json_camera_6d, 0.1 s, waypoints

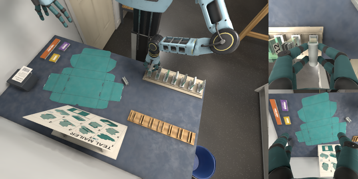R -377 -339 623, -2 43 90, 94 32 -14, 112, tips 19 -66 131, 19 66 131, -19 66 131, -19 -66 131. L 115 -150 886, 0 43 90, -93 -33 16, 17, tips 19 16 130, 19 -17 130, -19 -16 131, -19 17 130. Base. Camera 830, 2 -43 -90
{"right": {"position": [-0.377, -0.339, 0.623], "rotation": [0.351, -0.842, 0.410, 0.936, 0.323, -0.138], "gripper": 0.112, "thumb": [0.019, -0.066, 0.131], "index": [0.019, 0.066, 0.131], "middle": [-0.019, 0.066, 0.131], "ring": [-0.019, -0.066, 0.131]}, "left": {"position": [0.115, -0.150, 0.886], "rotation": [-0.367, 0.838, -0.404, -0.930, -0.330, 0.159], "gripper": 0.017, "thumb": [0.019, 0.016, 0.130], "index": [0.019, -0.017, 0.130], "middle": [-0.019, -0.016, 0.131], "ring": [-0.019, 0.017, 0.130]}, "base": [0.000, 0.000, 0.000]}

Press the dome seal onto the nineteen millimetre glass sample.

{"right": {"position": [-0.377, -0.339, 0.623], "rotation": [0.351, -0.841, 0.411, 0.936, 0.324, -0.138], "gripper": 0.112, "thumb": [0.019, -0.066, 0.131], "index": [0.019, 0.066, 0.131], "middle": [-0.019, 0.066, 0.131], "ring": [-0.019, -0.066, 0.131]}, "left": {"position": [0.116, -0.146, 0.896], "rotation": [-0.365, 0.838, -0.406, -0.931, -0.329, 0.157], "gripper": 0.002, "thumb": [0.019, -0.008, 0.117], "index": [0.019, 0.021, 0.106], "middle": [-0.019, 0.023, 0.105], "ring": [-0.019, -0.020, 0.107]}, "base": [0.000, 0.000, 0.001]}
